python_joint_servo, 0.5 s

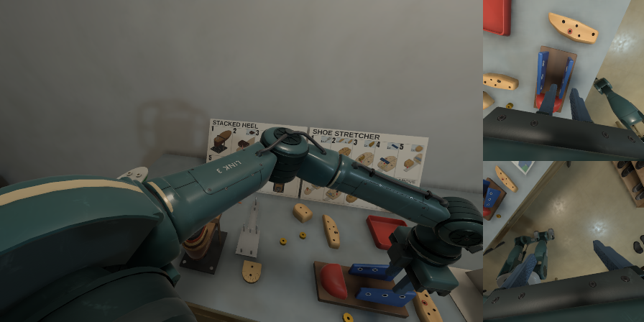R joints 28 128 -11 121 130 -91 18, 268 -398 401, 0 0 -100, 0 -100 0, 110. L joints 88 0 -103 70 91 -77 13, 478 -58 125, 1 0 -100, -84 -54 -1, 27. Torso joints 441. Base. Head 43 34. Camera 94 60 588, 60 56 -56, 68 -73 0
right.servo_j([0.493, 2.237, -0.185, 2.107, 2.266, -1.583, 0.309])
right.gripper.move(0.110)
left.servo_j([1.527, 0.002, -1.790, 1.230, 1.597, -1.351, 0.234])
left.gripper.move(0.027)
torso.move(0.441)
base.move(0.000, 0.000, 0.000)
head.move(0.749, 0.600)

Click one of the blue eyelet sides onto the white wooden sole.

right.servo_j([0.494, 2.236, -0.188, 2.109, 2.264, -1.581, 0.309])
left.servo_j([1.417, -0.033, -1.854, 1.150, 1.538, -1.253, 0.213])
torso.move(0.442)
